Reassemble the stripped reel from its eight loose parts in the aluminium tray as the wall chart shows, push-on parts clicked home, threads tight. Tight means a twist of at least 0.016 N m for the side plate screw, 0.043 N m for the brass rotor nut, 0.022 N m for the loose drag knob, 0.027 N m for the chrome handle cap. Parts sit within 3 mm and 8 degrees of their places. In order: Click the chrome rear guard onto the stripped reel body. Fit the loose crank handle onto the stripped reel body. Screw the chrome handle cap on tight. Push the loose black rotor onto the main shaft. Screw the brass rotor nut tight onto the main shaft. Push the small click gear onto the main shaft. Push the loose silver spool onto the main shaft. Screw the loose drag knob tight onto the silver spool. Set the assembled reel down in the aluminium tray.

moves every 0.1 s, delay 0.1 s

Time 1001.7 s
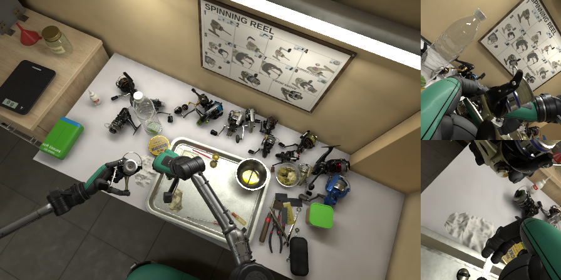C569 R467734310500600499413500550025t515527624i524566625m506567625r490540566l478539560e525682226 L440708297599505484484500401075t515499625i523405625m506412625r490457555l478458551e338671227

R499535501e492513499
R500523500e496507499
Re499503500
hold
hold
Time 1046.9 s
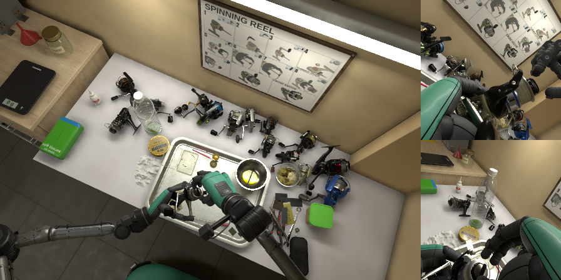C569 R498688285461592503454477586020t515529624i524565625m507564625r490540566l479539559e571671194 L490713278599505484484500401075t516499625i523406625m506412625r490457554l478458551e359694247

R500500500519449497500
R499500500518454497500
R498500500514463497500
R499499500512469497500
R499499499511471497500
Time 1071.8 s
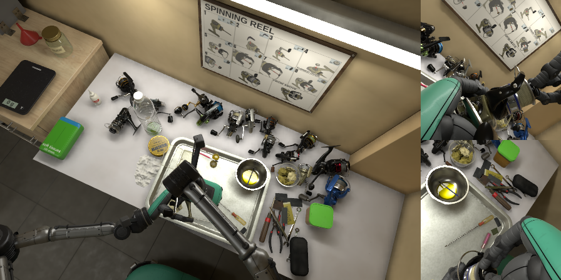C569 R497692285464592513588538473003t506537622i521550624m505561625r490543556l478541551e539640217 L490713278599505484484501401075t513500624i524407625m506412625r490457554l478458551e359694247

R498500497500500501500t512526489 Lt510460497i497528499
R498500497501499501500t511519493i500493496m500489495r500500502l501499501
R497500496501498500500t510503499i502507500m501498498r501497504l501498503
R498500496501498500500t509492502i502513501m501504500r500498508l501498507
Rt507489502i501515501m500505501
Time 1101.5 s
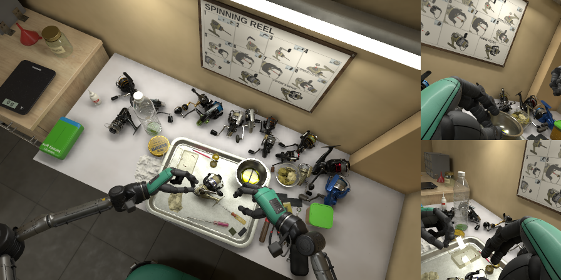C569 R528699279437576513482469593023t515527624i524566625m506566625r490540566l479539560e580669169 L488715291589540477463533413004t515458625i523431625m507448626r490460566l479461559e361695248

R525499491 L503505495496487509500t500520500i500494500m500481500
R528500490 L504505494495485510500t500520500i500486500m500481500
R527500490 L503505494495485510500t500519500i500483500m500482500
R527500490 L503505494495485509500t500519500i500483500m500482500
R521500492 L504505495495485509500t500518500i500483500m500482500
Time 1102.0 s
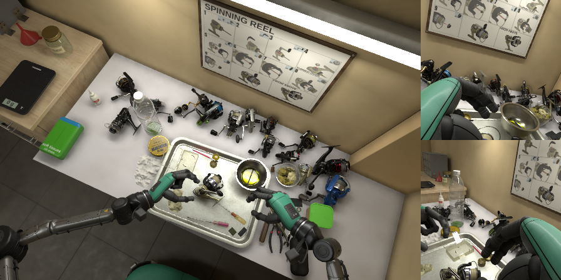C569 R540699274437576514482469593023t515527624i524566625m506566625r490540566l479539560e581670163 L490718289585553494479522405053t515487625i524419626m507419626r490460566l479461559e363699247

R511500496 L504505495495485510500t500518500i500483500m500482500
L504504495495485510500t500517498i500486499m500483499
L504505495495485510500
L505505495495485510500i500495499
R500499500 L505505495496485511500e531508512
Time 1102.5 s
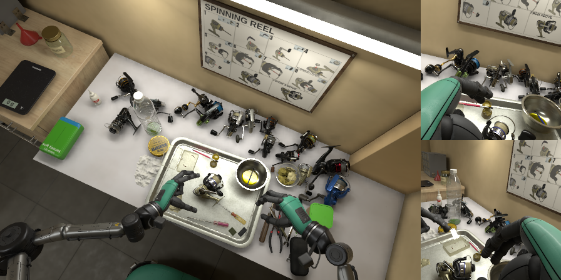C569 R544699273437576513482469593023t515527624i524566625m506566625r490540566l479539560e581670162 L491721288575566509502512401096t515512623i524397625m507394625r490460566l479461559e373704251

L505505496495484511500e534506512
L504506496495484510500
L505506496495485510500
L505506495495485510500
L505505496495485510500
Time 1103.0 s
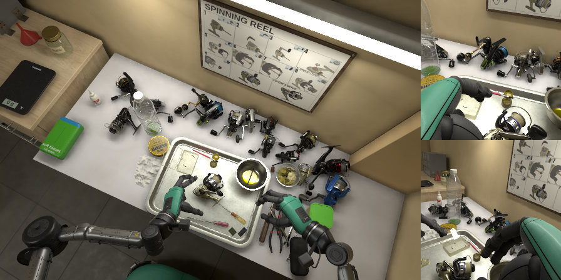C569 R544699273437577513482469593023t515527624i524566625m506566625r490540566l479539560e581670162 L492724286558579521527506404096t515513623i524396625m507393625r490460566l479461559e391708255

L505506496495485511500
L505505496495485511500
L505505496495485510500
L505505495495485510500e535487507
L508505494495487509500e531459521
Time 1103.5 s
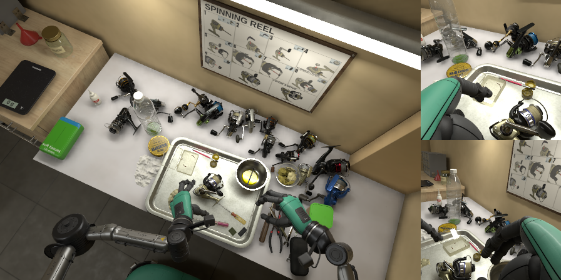C569 R544699273437577513482469593023t515527624i524566625m506566625r490540566l479539560e581670162 L494728285537589527550505414096t515513623i524396625m507393625r490460566l479461559e409707257

L506506497496489508500e524439527
L503513504498492505500e515455518
L503519507e507483505
L505523507
L505518505
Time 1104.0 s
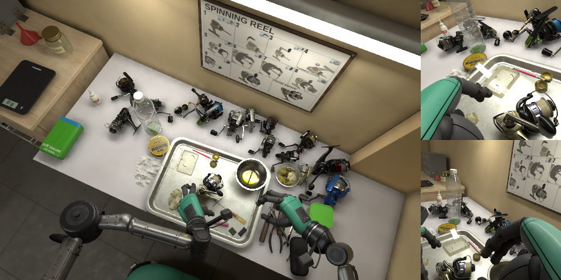C569 R544699273437577513482469593023t515527624i524566625m506566625r490540566l479539560e581670162 L496734285524593527561507421096t515513623i524396625m507393625r490460566l479461559e417692263

L503511502
hold
L500500500
hold
hold
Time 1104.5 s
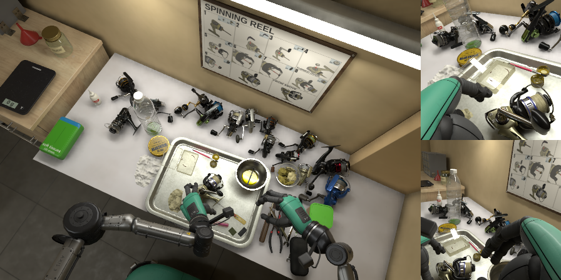C569 R544699273437576513482469593023t515527624i524566625m506566625r490540566l479539560e581670162 L497738286525593527561507421096t515513623i524396625m507393625r490460566l479461559e417693263

hold
L502504503
L504509505
L506512507
L506511507
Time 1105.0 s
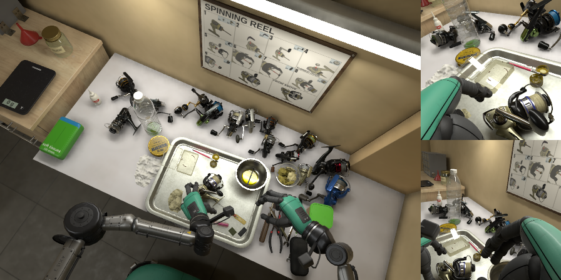C569 R544699273437577513482469593023t515527624i524566625m506566625r490540566l479539560e581670162 L498741288525593527561507421096t515513623i524396625m507393625r490460566l479461559e419694262

L505510506
L504510503
L502509502
L502510503
L502510503
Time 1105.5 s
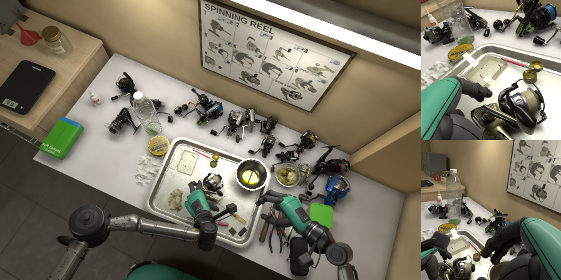C569 R544699273437577513482469593023t515527624i524566625m506566625r490540566l479539560e581670162 L500746290525593527561507421096t515513623i524396625m507393625r490460566l479461559e420696261

L502509503
L502505501
hold
hold
hold
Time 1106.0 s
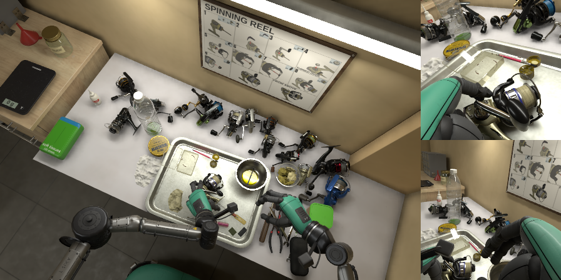C569 R544699273437576513482469593023t515527624i524566625m506566625r490540566l479539560e581670162 L501749291525593527561507421096t515513623i524396625m507393625r490460566l479461559e421697260

L500501501
L501504502e501498501
L501505501
L501504501
hold
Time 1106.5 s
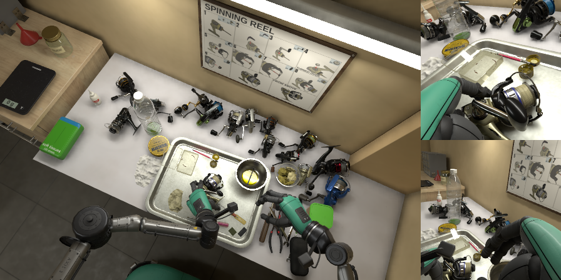C569 R544699273437577513482469593023t515527624i524566625m506566625r490540566l479539560e581671162 L502751291525593527561507421096t515513623i524396625m507393625r490460566l479461559e422697260

L501501500
Li500498499
hold
hold
hold
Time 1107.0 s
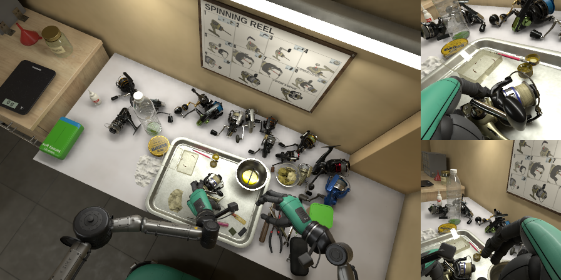C569 R544699273437577513482469593023t515527624i524566625m506566625r490540566l479539560e581671162 L502751292525593527561507421096t515513623i523395625m507393625r490460566l479461559e422697260

Lt500497501i501500500m500504500
Lt500495501m500506500
Lm500506500
Lt500496501m500506501
Lt500494500m500506500
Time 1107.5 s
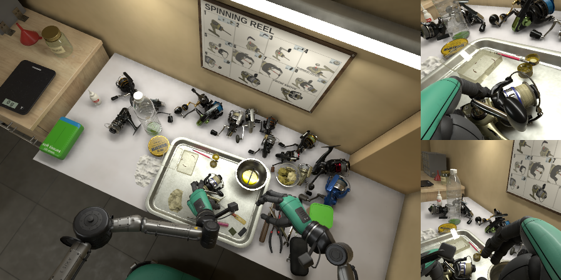C569 R544699273437577513482469593023t515527624i524566625m506566625r490540566l479539560e581671162 L502751292525593527561507421095t515508624i524396625m507399625r490460566l479461559e422697260

Lt500494500m500506500
Lm500505500
Lt500495501i499503501m500503500
Lt500483502i499509502m500509500r500500497l500500498
Lt501472501i499514503m499514499
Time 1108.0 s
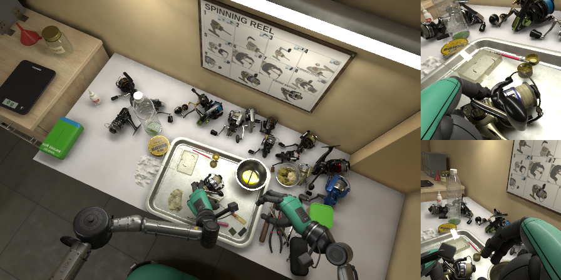C569 R544699273437577513482469593023t515527624i524566625m506566625r490540566l479539560e581671162 L502751292525593527561507421087t515503624i524398625m507404625r490460566l479461559e422697260

Lt501470501i500513503m499515500r500500497l501500497
Lt501469499i500513502m499518499r500500497l501499497
Li500514502r500500497
Lr500500497l500500498
Lr500500497l500500498
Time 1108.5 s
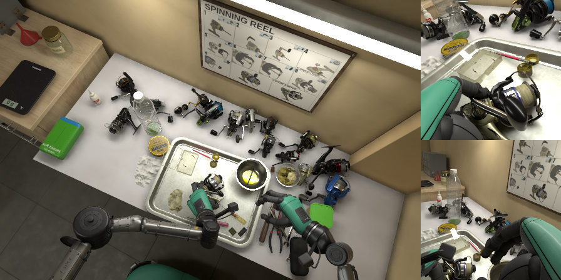C569 R544699273437576513482469593023t515527624i524566625m506566625r490540566l479539560e581671162 L502751291525593527561507421083t515501625i523401626m506404625r490460561l479460555e422697260

hold
Li501512502r500499497l500499498
hold
hold
Lt501470499r499499499l500499499
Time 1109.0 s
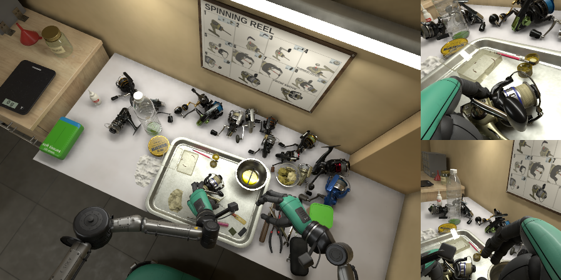C569 R544699273437576513482469593023t515527624i524566625m506566625r490540566l479539560e581671162 L502751292525593527561507421083t515501625i523401626m506404625r490459557l479460552e422697260

hold
hold
Li501511502r500499499l500499499
hold
hold
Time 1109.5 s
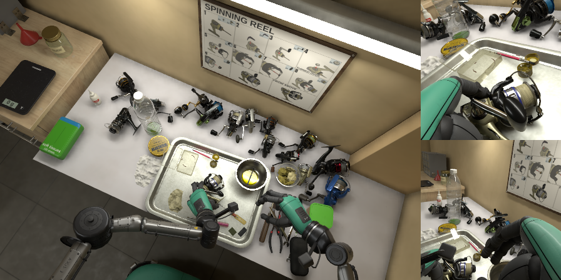C569 R544699273437576513482469593023t515527624i524566625m506566625r490540566l479539560e581671162 L502751292525593527561507421083t515501625i523401626m506404625r490458556l478458551e422697260

L500495500
L500491500
L500488500
L499490500
L499492499
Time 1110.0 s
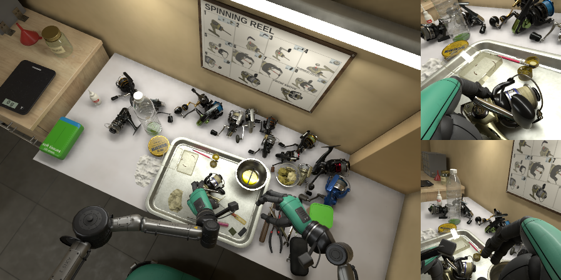C569 R544699273437576513482469593023t515527624i524566625m506566625r490540566l479539560e581671162 L502748292525593527561507421083t514500625i524401626m506404625r490458556l478458551e422696261

hold
hold
hold
L500502500
L500504500
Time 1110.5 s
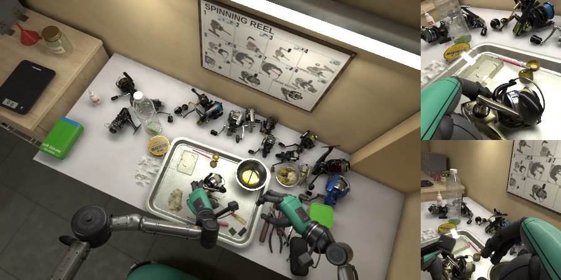C569 R544699273437576513482469593023t515527624i524566625m506566625r490540566l479539560e581671162 L502747292525593527561507421083t514500625i524401626m506404625r490458556l478458551e422696261

L500506500
L500506499
L500506499
L500505500t501477501i500508502m500514500
L500503500t500492501i500503501m500505500
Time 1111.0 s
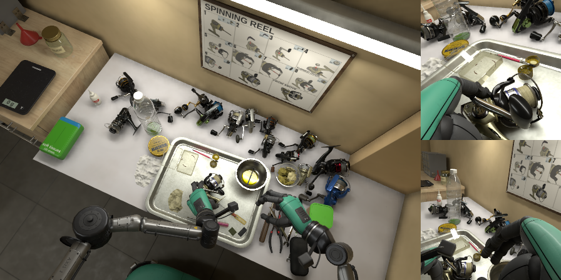C569 R544699273437577513482469593023t515527624i524566625m506566625r490540566l479539560e581671162 L502750292525593527561507421083t514500625i523401626m507404625r490458556l478458551e422697260

Lt500501500i501500500m499500500
Lt500501500i501499500m499499500
Lt500501500i501498500m499498500
hold
Lm500499500
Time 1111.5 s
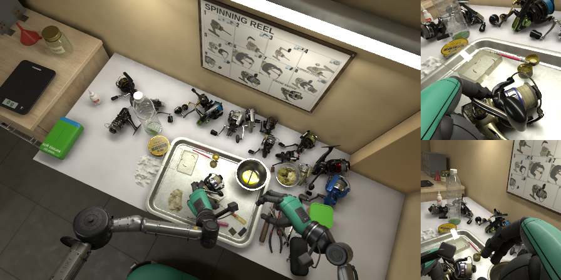C569 R544699273437577513482469593023t515527624i524566625m506566625r490540566l479539560e581671162 L502751292525593527561507421089t514504624i524398625m506402626r490458556l478458551e422697260

hold
hold
hold
Lt500502500i500498499m500497500
Lt501508498i500497499m500493500r500500503l501502502
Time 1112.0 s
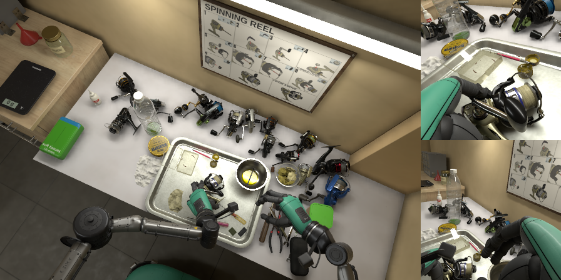C569 R544699273437577513482469593023t515527624i524566625m506566625r490540566l479539560e581671162 L502751292525593527561507421090t514504624i524398626m506401626r490458556l478458551e422697260

Lt501509498i499496499r500501504l500501503
Li499495498r500502507l500501504
Lt500502500i500497499r500500504l500501503
Lr500500504l501503504
Li501500500r500500502l501502503
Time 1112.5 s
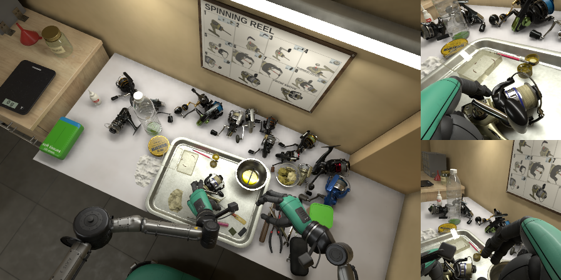C569 R544699273437576513482469593023t515527624i524566625m506566625r490540566l479539560e581671162 L502751292525593527561507421096t515513623i523393624m506394626r490459562l478460555e422697260

Lr500500502l501500504
Lr500500502l500500502
Ll500500501
Lr500501501
hold
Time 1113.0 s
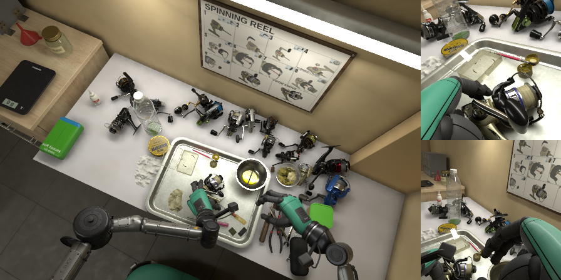C569 R544699273437576513482469593023t515527624i524566625m506566625r490540566l479539560e581671162 L502751292525593527561507421096t515512623i524394624m506394626r490459565l478461559e422697260

hold
hold
L501499500498499503500
L501499499496498507500
L502498499495498509500
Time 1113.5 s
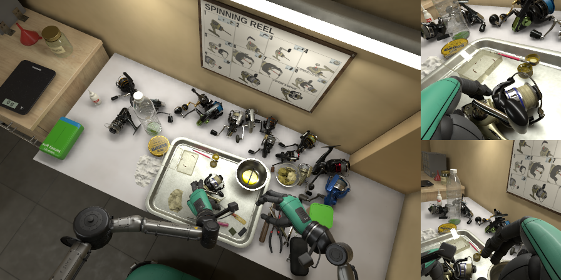C569 R544699273437577513482469593023t515527624i524566625m506566625r490540566l479539560e581671162 L502751292522594526562507421096t515512623i524394624m506394626r490460566l478461559e424697260

L502499499495497509500
L502499499495497509500
L502499499496498509500
L501499499497499506500
hold
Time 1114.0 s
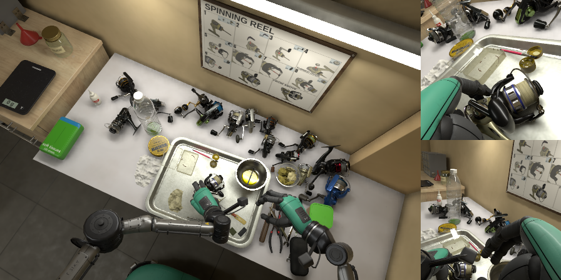C569 R544699273437577513482469593023t515527624i524566625m506566625r490540566l479539560e581671162 L502751291506598519563511423096t515512623i524394624m506394626r490460566l478461559e432695257

hold
Lt500497501i500507502m500502500
Lt500495501i500509501m500504499
Lm500504500
Lt500495501i500499500m500505500
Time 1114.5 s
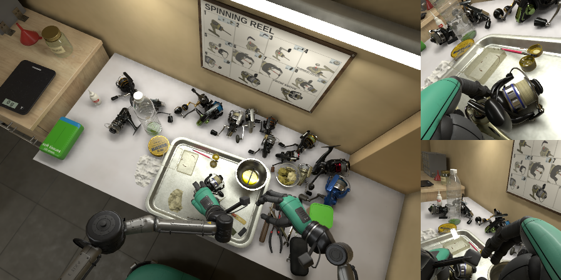C569 R544699273437577513482469593023t515527624i524566625m506566625r490540566l479539560e581671162 L502751291505598518563511423094t515509624i524401625m506397625r490460566l478461559e432695257

Lt500494500i500497500m500505500
Lt500494500m501500500
Lm500499500
L500499500t500497501i500503501m500504500
Lt501485502i499510502m500512500r500500498l500499498
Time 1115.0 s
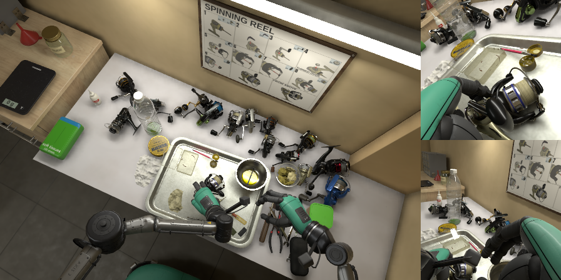C569 R544699273437576513482469593023t515527624i524566625m506566625r490540566l479539560e581671162 L502751291505598518563510423089t515502624i524399625m506399625r490460566l478461559e432695257

Lt501469501i499517503m500519500r500500497l501500497
Lt502457497i499520502m500522499l501499497
Lr500500497l501499497
Lt502458496m499521498r500500497
Li499518501l500500498
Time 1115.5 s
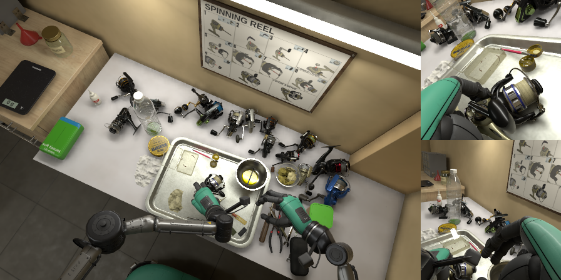C569 R544699273437576513482469593023t515527624i524566625m506566625r490540566l479539560e581671162 L502751291506598518563510423082t515501625i524404627m507403625r490460562l479460555e432695257

Lr500500497l500500498
hold
Lr500499497l500499498
hold
hold
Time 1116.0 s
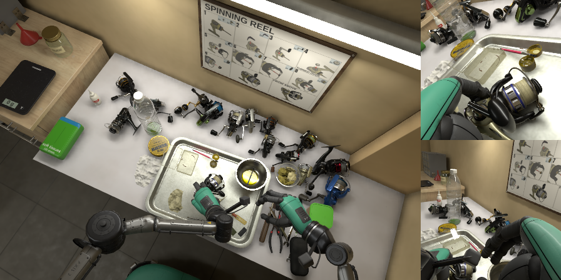C569 R544699273437576513482469593023t515527624i524566625m506566625r490540566l479539560e581671162 L502751291506598518563510423082t516500625i523404626m506403625r490459558l479460552e432695257

Lt501458496r500499499l500499499
hold
hold
L500495500i500519501r499499499e500495502
L500492500e500493502
